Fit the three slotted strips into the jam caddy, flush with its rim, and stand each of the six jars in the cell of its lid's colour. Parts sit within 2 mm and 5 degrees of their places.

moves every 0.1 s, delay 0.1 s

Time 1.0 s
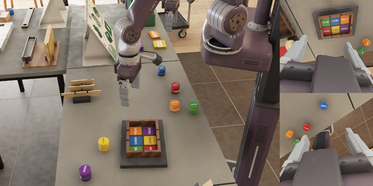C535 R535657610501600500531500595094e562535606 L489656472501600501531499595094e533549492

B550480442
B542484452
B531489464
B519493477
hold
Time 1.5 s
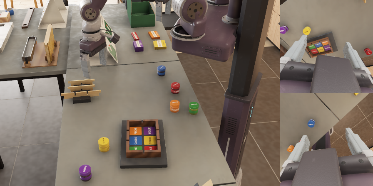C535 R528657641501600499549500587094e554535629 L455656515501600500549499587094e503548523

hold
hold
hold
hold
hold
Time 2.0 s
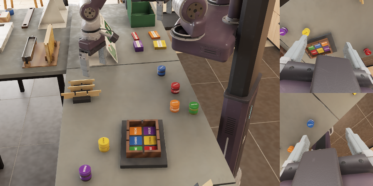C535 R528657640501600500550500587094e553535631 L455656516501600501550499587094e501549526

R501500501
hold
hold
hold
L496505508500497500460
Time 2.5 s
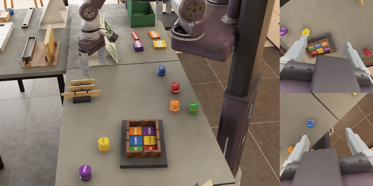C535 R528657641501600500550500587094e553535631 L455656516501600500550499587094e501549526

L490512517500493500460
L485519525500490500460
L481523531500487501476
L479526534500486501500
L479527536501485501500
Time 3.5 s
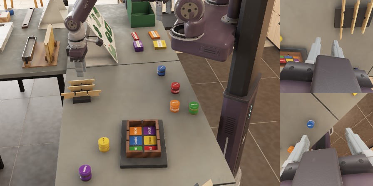C535 R528657641501600500550500587094e553535631 L436681546502600499508500600030e481569540

L481533532501487502500
L484536527501489501500
L487537522501491501500
L492532514501494502500
L497524507500497502500
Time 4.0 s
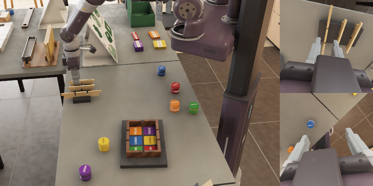C535 R528657641501600500550500587094e553535631 L426700560501600500487500599030e472589550

L500512502
L501503500
hold
hold
hold
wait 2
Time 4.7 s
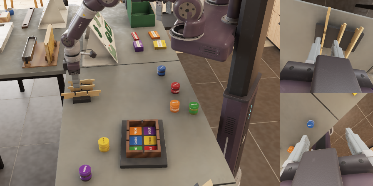C535 R528657641501600500550500587094e553535631 L426705561500600500486500599030e471596551

L501498500
hold
hold
hold
L506507499
L511515497500501500500
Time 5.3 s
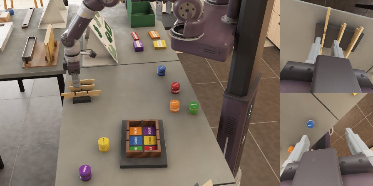C535 R528657641501600500550500587094e553535631 L426705561500600500486500599030e471595551

L512523497
L510525497500501500500
L506520499
L503512500
L501505500
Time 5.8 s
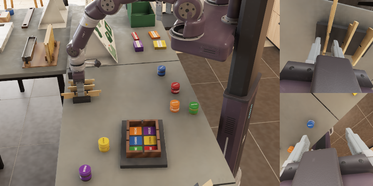C535 R528657641501600500550500587094e553535631 L430716560500600500487500599030e471603551

hold
hold
L501498500501500500470
hold
L501499500500500500500
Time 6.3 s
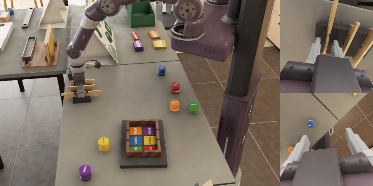C535 R528657641501600500550500587094e553535631 L430717560500600500487500599030e471604551

hold
hold
hold
hold
hold
L501491500
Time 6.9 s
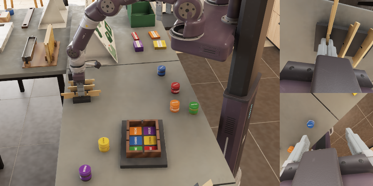C535 R528657641501600500550500587094e553535631 L430717560500600500487500599005e471604551

L502482500
L504470497500498500500
L508461493500496500500
L517462483500491499500
L525469474500486499500
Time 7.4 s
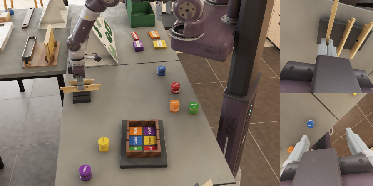C535 R528657641501600500550500587094e553535631 L431706559499600500484499599005e473593549

L531480467500483499500
L533490465500482499500
L533497465499481499500
L533499465499481499500
L534499465500481499500
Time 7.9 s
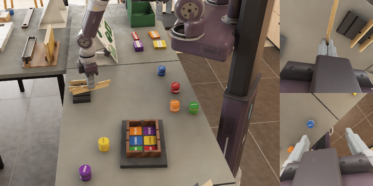C535 R528657641501600500550500587094e553535631 L446697542500600501456499590005e479578539

L534499465500481500500
L534499465499481500500
L534499465499481499500e514494476
L534500465499481499500e515495475
L533500465499481500500e516497474
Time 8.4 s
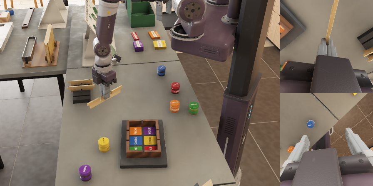C535 R528657641501600500550500587094e553535631 L464696524500600501428499569005e486573527

L533499465500481500500
L535499464500481499500
L535500464499481499500
L534500465499481500500
L534500465499481500500
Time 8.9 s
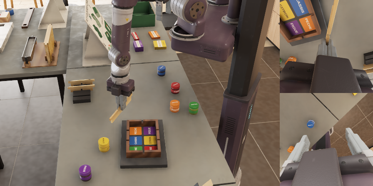C535 R528657641501600500550500587094e553535631 L481696506500600501409499540005e495571512

L535501464499481499500
L535504465500481499500
L533507467500482499500
L526511475499486500500
L518514484499491500500
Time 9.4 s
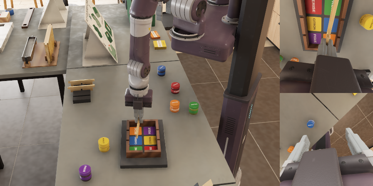C535 R528657641501600500550500587094e553535631 L497698488500600501400500507005e507572497

L509510492
hold
hold
L501499501
hold
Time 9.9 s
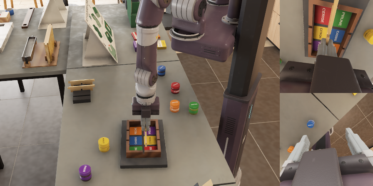C535 R528657640501600500550500587094e553535631 L502702483500600501400500499005e510576493

L501499500500499500500
hold
hold
Re501500500 L497499501498500501500e490498493
L496499501496500500500
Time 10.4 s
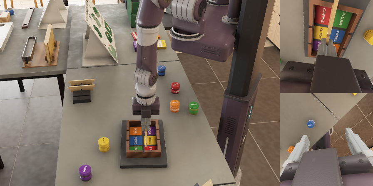C535 R528657641501600500550500587094e553535631 L502702483500600501400500499005e510576492

L497499500495499500500
L497499499495499500500
hold
hold
hold
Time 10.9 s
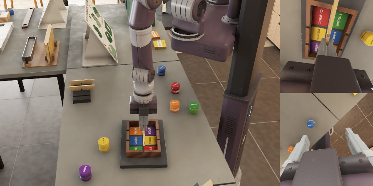C535 R528657640501600500550500587094e554535631 L500702483500600494400500498005e503575489

hold
L500509501
L500520502
L501524502
L501521501
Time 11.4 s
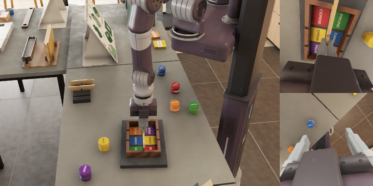C535 R528657641501600500550500587094e554535631 L500706483500600494400500498005e502580489

L501515501
L502511501500500500500
L502508500
L502512500
L502515500
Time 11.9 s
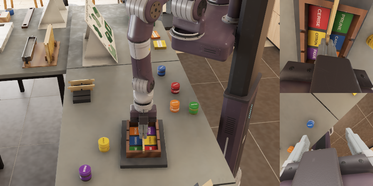C535 R528657641501600500550500587094e553535631 L499713483499600493400499498005e501586488

L502517500
L502511500
hold
hold
hold
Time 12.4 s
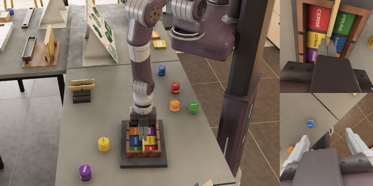C535 R528657641501600500550500587094e553535631 L499715483499600492400499498005e500589488

L502507501502500499500
L502507502
L502507503
L502507504
hold
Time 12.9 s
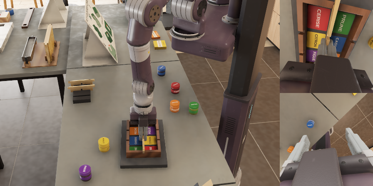C535 R528657641501600500550500587094e553535631 L499715483500600492400499498005e500589488

hold
L502503504
L502498504
L502490504
L502482502502500500500
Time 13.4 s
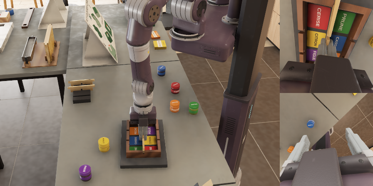C535 R528657640501600500550500587094e554535631 L499715484500600494400500498005e500588488

L502479501
L502482501
L501489500
hold
hold
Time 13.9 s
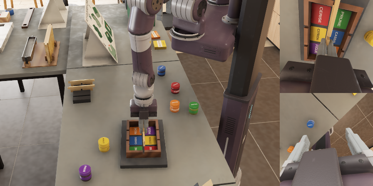C535 R528657641501600500550500587094e554535631 L500707484500600495400500498005e502580489

hold
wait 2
L501499501
hold
hold
L500500503502500501500e501501498
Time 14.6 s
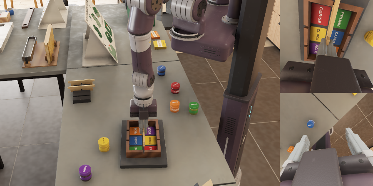C535 R528657641501600500550500587094e554535631 L500707484500600495400500498005e502580489

L500500504505500500500e502501495
Re501500500 L500500503506500500500e498501488
L500500502506500500500
L501500502504500500500
L501500501502500500500
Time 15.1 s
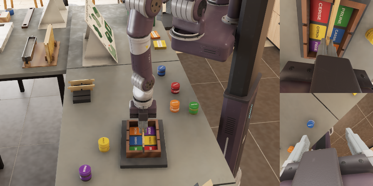C535 R528657641501600500550500587094e554535631 L499707485500600503400500498005e501580485

hold
L501499501
L501500501
L501509501
L501517501
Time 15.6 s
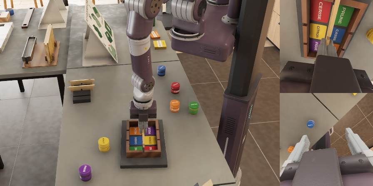C535 R528657641501600500550500587094e554535631 L499708485500600504400500498005e500580483

L501516501
L501511500
L500508500
L501508501
L501511501
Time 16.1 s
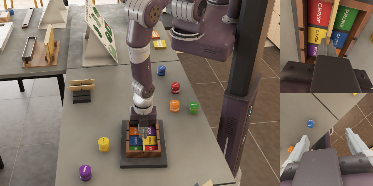C535 R528657641501600500550500587094e554535631 L500714485500600504400500498006e500587483

L501514501
hold
L501514502
L501514502
hold
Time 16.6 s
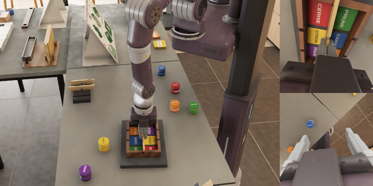C535 R529657641501600500550500587094e553535631 L500714485499600504400499498007e500587482

hold
L501508502
L500498500
L501489500
L502490501
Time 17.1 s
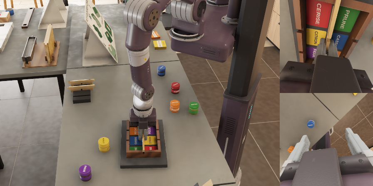C535 R528657640501600500550499587094e554535631 L499715485500600504400500498010e500589482

L501494501
hold
hold
hold
L501499501
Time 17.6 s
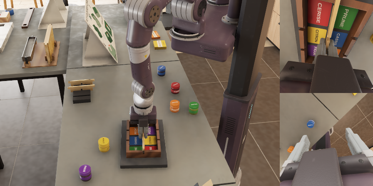C535 R528657640501600500550500587094e554535631 L499714485500600504400500499010e500587483

L501499501
L500501500
L500503500
L500503500
L500502500
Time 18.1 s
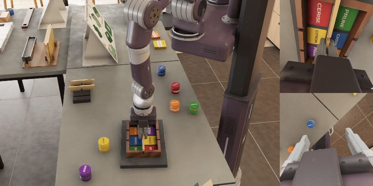C535 R528657641501600500550500587094e554535631 L499715485500600504400500499010e499587482

hold
hold
hold
L501500501
L501501501
L501503501
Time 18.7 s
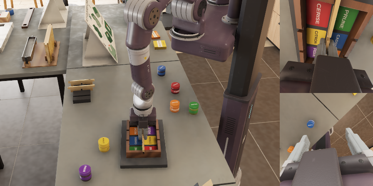C535 R528657641501600500550500587094e554535631 L499715485500600504400500499010e499588482

L501505501
hold
hold
hold
hold
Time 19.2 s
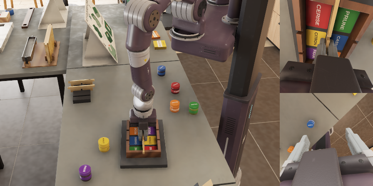C535 R528657640501600500550500587094e554535631 L499717485500600504400500498010e499590482

L500501502500499500500
L500503502
L500504502
hold
hold
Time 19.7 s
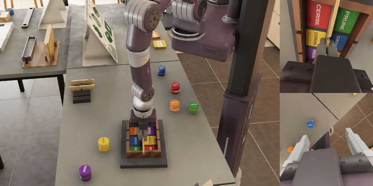C535 R528657641501600500550500587094e554535631 L499717485500600504400500498010e499590482

L501501501498500500500
L501497501497500500500
L501496501497500500500
L501496500497500500500
Le501498506
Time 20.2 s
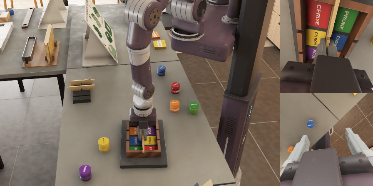C535 R528657641501600500550500587094e554535631 L499716485500600501400500498010e500589484

Re499500501 L501498500499500500500
hold
hold
hold
hold
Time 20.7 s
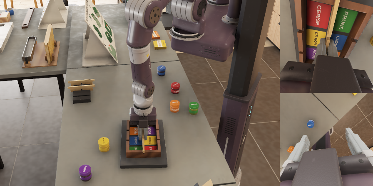C535 R528657640501600500550500587094e553535631 L499716485500600499400500498010e500589486

L501499500
L501500500
L501501500
L501503500
L501504500
L501504501
hold
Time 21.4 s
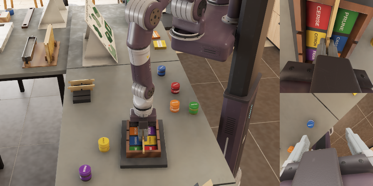C535 R528657641501600500550500587094e554535631 L499717485500600499400500498010e500590485

hold
hold
L501501500
L501502501
L500502501501500500500
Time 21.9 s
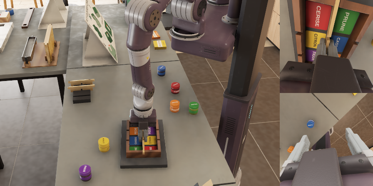C535 R528657641501600500550500587094e554535631 L499718485500600499400500498010e500591485

L501502501
L501502501
hold
hold
L501500501
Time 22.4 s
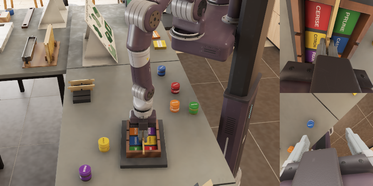C535 R528657641501600500550500587094e553535631 L499718485500600500400500498010e500592485

L501500502501500500514
hold
hold
hold
hold
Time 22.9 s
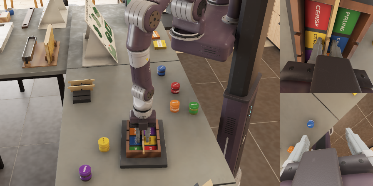C535 R528657640501600500550500587094e554535631 L499718485500600500400500498023e500591485

hold
L501488501
L500476502
L495465508500504500500
L489460518500508500506
L480467528500513500500
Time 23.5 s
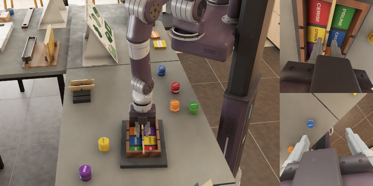C535 R528657640501600500550500587094e554535631 L498710486500600500400500500024e500583488

L474480536500516500500
L471490540500518500500
Re501500500 L471496541501519500500e472496536
L472499541501519500500e474499536
Re501500500 L473499541501519500500e475500536
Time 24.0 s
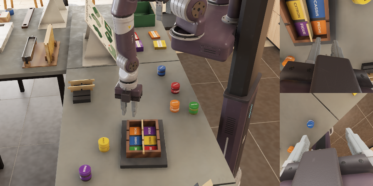C535 R528657641501600500550500587094e554535631 L485700504500600500404500529030e489573506

L473499541500518501500e477500537
Re500500501 L473500541500518501500e478501537
Re501500500 L473500540500519501500e478501536
Re502501500 L472499540500519500500e476501535
Re502500500 L472499540500519500500e480501535
